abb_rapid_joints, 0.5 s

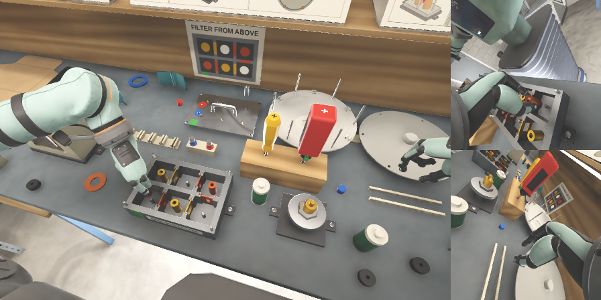R joints 53 84 -46 113 121 -61 -11, 457 -257 954, 0 0 -100, 46 89 0, 12, tips 12 22 105, 13 57 106, 6 36 62. L joints 25 80 -18 128 149 -102 -44, 292 264 936, 0 1 -100, 55 83 1, 5, tips 13 -27 105, 13 -51 106, 5 -37 53. Torso joints 234. Base. Head 17 46. Camera 140 23 1349, 56 20 -80, 28 -96 -4
T_ROB_R: MoveAbsJ [52.6,84.5,-46.1,113.3,120.9,-60.8,-11.1], vmax, fine, tool0;
T_ROB_R: g_MoveTo 12.5;
T_ROB_R: Set_thumb [12.4,21.5,104.7];
T_ROB_R: Set_index [13.1,57.0,105.5];
T_ROB_R: Set_middle [5.6,36.2,62.3];
T_ROB_L: MoveAbsJ [25.0,80.2,-18.5,127.7,148.8,-102.4,-44.2], vmax, fine, tool0;
T_ROB_L: g_MoveTo 4.9;
T_ROB_L: Set_thumb [13.1,-26.7,104.5];
T_ROB_L: Set_index [12.9,-51.1,105.8];
T_ROB_L: Set_middle [5.3,-37.4,53.0];
Set_torso [233.5];
Set_base [0.0,0.0,0.0];
Set_head [16.7,45.9];

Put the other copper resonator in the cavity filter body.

T_ROB_R: g_MoveTo 12.4;
T_ROB_R: Set_thumb [12.2,21.6,104.8];
T_ROB_R: Set_index [13.1,56.8,105.5];
T_ROB_R: Set_middle [5.6,36.3,62.5];
T_ROB_L: MoveAbsJ [23.5,77.8,-20.0,126.8,145.9,-102.7,-46.3], vmax, fine, tool0;
T_ROB_L: g_MoveTo 0.0;
T_ROB_L: Set_thumb [14.6,-37.9,101.4];
T_ROB_L: Set_index [14.6,-39.8,102.3];
T_ROB_L: Set_middle [5.3,-37.4,52.9];
Set_base [0.0,-0.1,0.0];
Set_head [16.8,45.9];
